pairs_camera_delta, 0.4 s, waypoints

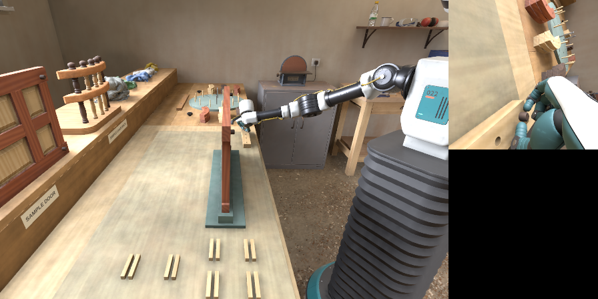R 128 -111 1496, 39 70 60, -49 -40 78, 9, tips 17 30 106, 18 64 107, 6 43 74, -9 40 66, -21 39 59. Base. Camera 598, 1 -90 -44

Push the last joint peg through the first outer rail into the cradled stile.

position x=+1 y=+1 z=+1 rotation rx=-0.1 ry=+0.1 rz=-0.1 grip=-6 thumb thumb_x=+1 thumb_y=+3 thumb_z=-1 index index_x=+1 index_y=-5 index_z=-1 middle middle_x=+0 middle_y=+0 middle_z=-3 ring ring_x=-1 ring_y=+0 ring_z=-3 little little_x=+1 little_y=+0 little_z=-3 | base forward=+0 left=+0 turn_left=+0.0
